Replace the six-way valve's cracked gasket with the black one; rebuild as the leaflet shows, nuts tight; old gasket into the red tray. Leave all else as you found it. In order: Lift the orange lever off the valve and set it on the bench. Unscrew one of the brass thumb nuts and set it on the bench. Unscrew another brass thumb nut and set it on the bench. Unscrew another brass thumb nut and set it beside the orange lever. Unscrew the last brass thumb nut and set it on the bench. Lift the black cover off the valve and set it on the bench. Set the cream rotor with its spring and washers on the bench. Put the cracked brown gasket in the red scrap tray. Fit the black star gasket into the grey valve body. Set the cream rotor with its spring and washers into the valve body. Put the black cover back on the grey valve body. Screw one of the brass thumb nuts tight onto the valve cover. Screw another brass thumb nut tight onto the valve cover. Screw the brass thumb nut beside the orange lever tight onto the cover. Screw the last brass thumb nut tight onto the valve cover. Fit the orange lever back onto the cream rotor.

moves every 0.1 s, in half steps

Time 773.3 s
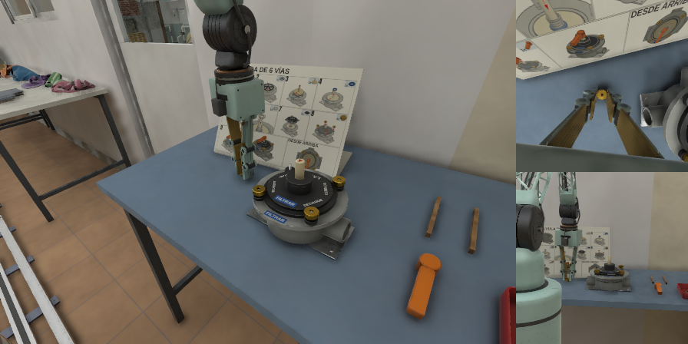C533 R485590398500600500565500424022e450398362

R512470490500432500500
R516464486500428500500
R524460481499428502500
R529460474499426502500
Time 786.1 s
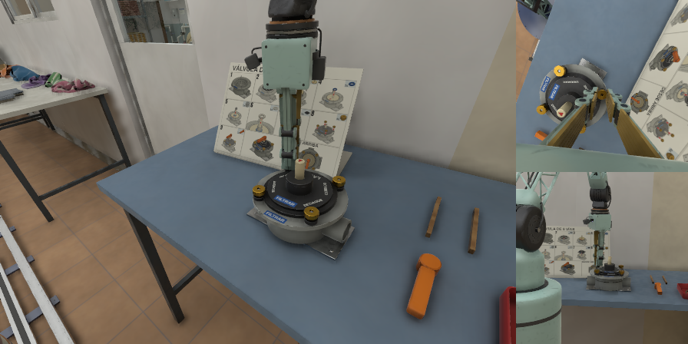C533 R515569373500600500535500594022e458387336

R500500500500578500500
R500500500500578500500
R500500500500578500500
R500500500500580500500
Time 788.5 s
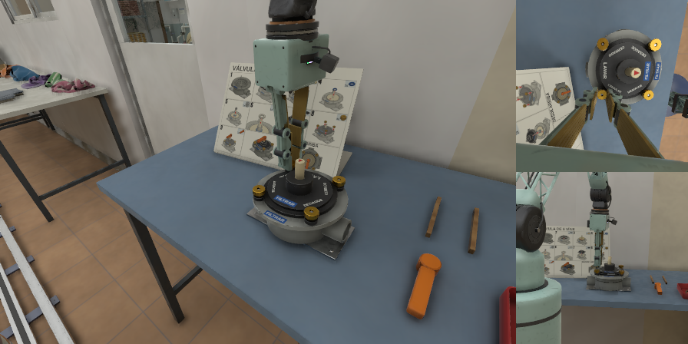C533 R514569373500600500424500435022e458387336

R501500498500578500500
R501500498500578500500
R501500498500580500500
R501500498500580500500
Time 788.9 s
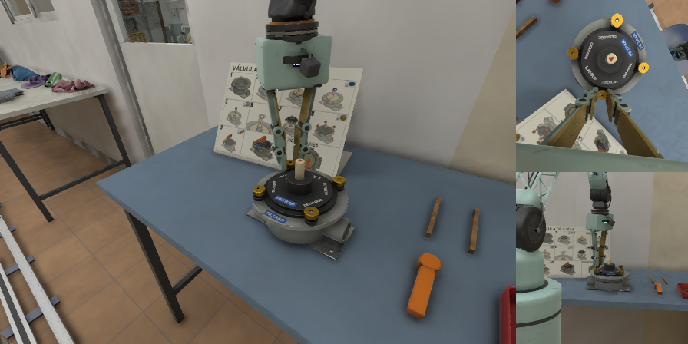C533 R514569373500600500400500491022e458387336

R501500498500578500500
R501500498500578500500
R501500498500580500500
R501500498500576500500
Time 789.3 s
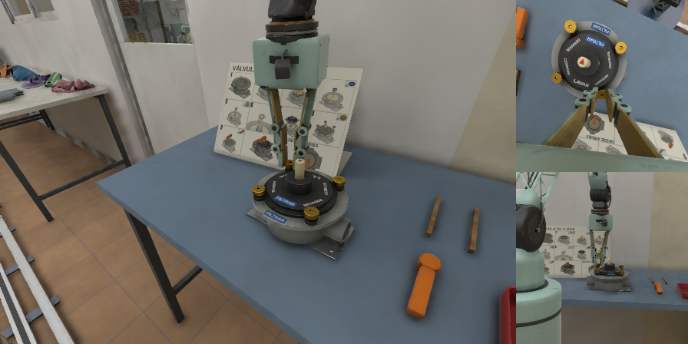C533 R514569373500600500413500549022e458387336

R501500498500560500500
R501500498500542500500
R500500500500522500500
hold
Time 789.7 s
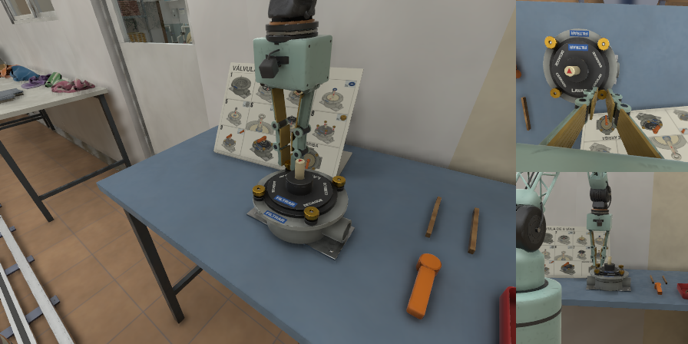C533 R515569373500600500429500570022e458387336

hold
R501500498500500500513
hold
hold
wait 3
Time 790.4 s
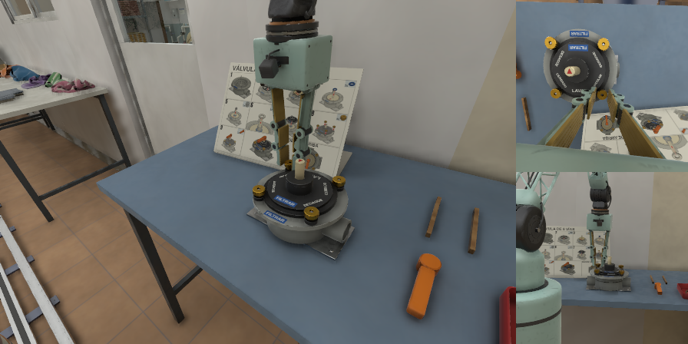C533 R515569373500600500429500570035e458387336

hold
hold
R500500500500498500500
R500500500500486500500
R500500500500472500500
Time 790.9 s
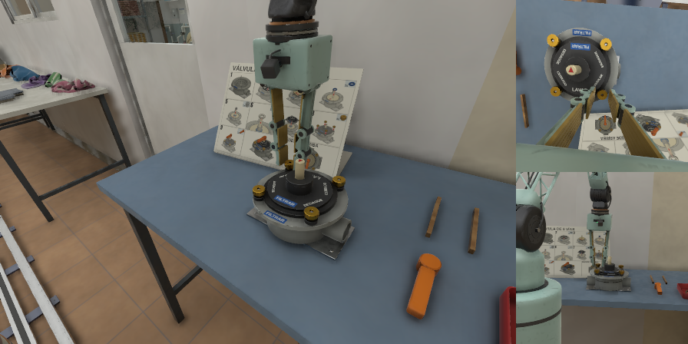C533 R515569373500600500424500565035e458387336

R500500500500450500500
R500500500500432500500
R500500500500424500500
R500500500500420500500
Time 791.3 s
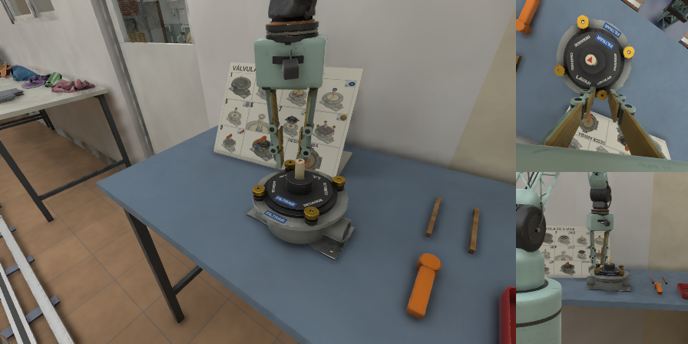C533 R515569373500600500402500519035e458387336

R500500500500420500500
R500500500500420500500
R500500500500422500500
R500500500500422500500
